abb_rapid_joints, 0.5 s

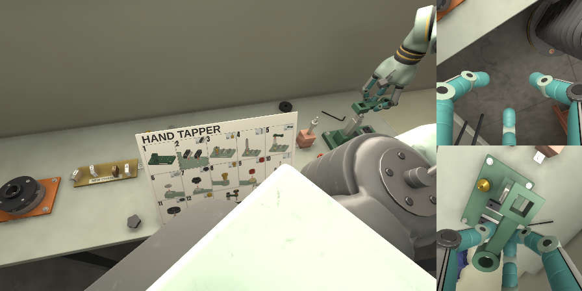R joints 106 114 -98 75 -139 118 132, 118 -762 196, -2 0 -100, 85 -52 -1, 10, tips 0 -26 146, 5 4 146, -5 4 146. L joints 123 61 -109 126 -106 107 -93, 375 285 319, 0 0 -100, -51 -86 0, 59, tips 0 37 146, 32 -18 147, -33 -19 147. Torso joints 486. Base. Head -42 54. Camera 77 -51 652, 44 -39 -81, -67 -74 0
T_ROB_R: MoveAbsJ [106.3,114.1,-97.6,74.7,-138.5,118.1,132.2], vmax, fine, tool0;
T_ROB_R: g_MoveTo 10.3;
T_ROB_R: Set_thumb [0.0,-26.3,146.4];
T_ROB_R: Set_index [5.3,3.9,145.7];
T_ROB_R: Set_middle [-5.2,4.0,145.8];
T_ROB_L: MoveAbsJ [122.6,60.5,-109.4,125.6,-106.1,107.4,-92.9], vmax, fine, tool0;
T_ROB_L: g_MoveTo 58.9;
T_ROB_L: Set_thumb [0.0,37.2,146.3];
T_ROB_L: Set_index [32.4,-18.5,146.6];
T_ROB_L: Set_middle [-32.7,-19.1,146.7];
Set_torso [485.6];
Set_base [0.0,0.0,0.0];
Set_head [-41.9,54.0];

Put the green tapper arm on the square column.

T_ROB_R: MoveAbsJ [107.2,115.3,-101.0,73.7,-137.5,115.0,132.4], vmax, fine, tool0;
T_ROB_R: g_MoveTo 13.6;
T_ROB_R: Set_thumb [0.0,-6.3,137.8];
T_ROB_R: Set_index [-16.8,-9.5,127.8];
T_ROB_R: Set_middle [15.7,-9.4,129.0];
T_ROB_L: MoveAbsJ [122.6,60.5,-109.4,125.5,-106.1,107.4,-93.0], vmax, fine, tool0;
T_ROB_L: Set_thumb [0.0,37.3,146.2];
T_ROB_L: Set_index [32.5,-18.5,146.5];
T_ROB_L: Set_middle [-32.3,-19.1,146.6];
Set_base [0.0,0.1,0.0];
